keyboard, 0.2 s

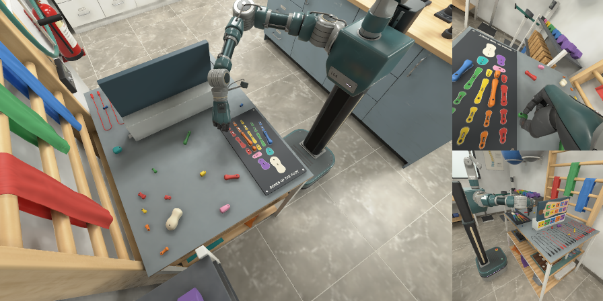R -19 820 571, 1 100 -2, 7 -2 -100, 1, tips 15 34 124, 16 57 125, 6 44 68, -10 41 60, -22 40 55. Base. Camera 1692, -2 88 48, 100 2 0

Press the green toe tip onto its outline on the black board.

> d18 r1 w9 q14 x1 middle 0 0 -1
